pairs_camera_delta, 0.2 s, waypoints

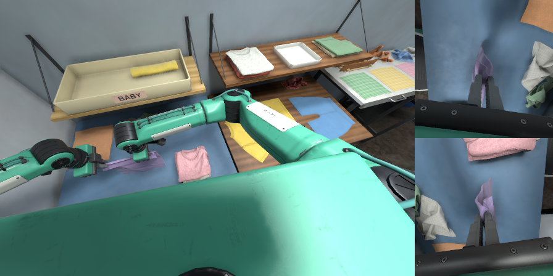R -271 69 627, -10 36 93, 27 91 -32, 5. L -450 116 601, 0 33 94, -28 -91 32, 8. Base. Camera 807, 0 -50 -87

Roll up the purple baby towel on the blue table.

R: position x=+5 y=+12 z=-5 rotation rx=-0.6 ry=+0.5 rz=-0.3 grip=-1 | L: position x=+4 y=+11 z=-5 rotation rx=-0.6 ry=+0.1 rz=+0.0 grip=-2 | base forward=+0 left=+0 turn_left=+0.0
